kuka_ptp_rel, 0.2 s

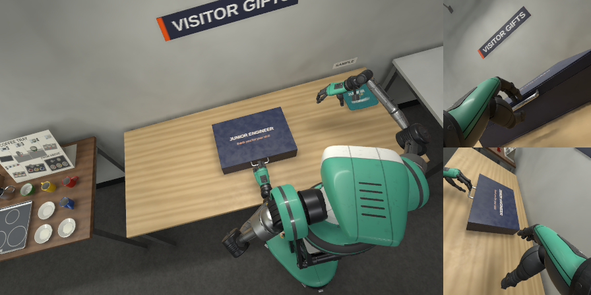R joints 56 46 -39 85 84 -80 -34, 542 -222 1125, 0 0 -100, 51 86 0, 96, tips 15 -12 123, 21 106 124, 4 106 126, -12 107 121, -28 104 103. L joints -12 49 -47 109 -85 -54 122, 388 200 897, 77 -1 -64, -64 -1 -77, 26, tips 15 -27 124, 24 -67 125, 6 -68 125, -10 -41 66, -22 -40 59. Torso joints 395. Base. Camera -183 337 2270, 48 4 -87, -21 -96 -16

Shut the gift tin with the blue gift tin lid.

L: PTP_REL {A1 -0.74, A2 0.63, A3 0.17, A4 1.17, A5 0.20, A6 -0.43, A7 -0.43}
L: GRIP(26.0)
